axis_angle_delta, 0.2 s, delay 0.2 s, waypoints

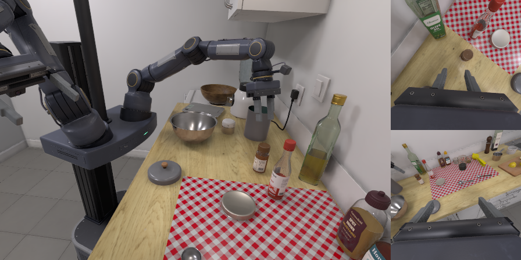R 294 -401 280, 83 7 -55, 2 -100 -9, 110. L 697 46 174, 26 -22 -94, -65 -76 0, 43. Camera 719 -640 430, -34 83 -44, 92 40 5

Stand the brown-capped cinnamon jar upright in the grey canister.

right position: 0.0 0.0 0.0; rotation: 0.11 -0.89 0.45 0.1
left position: 1.4 -6.2 -3.4; rotation: -0.60 -0.79 0.09 5.1
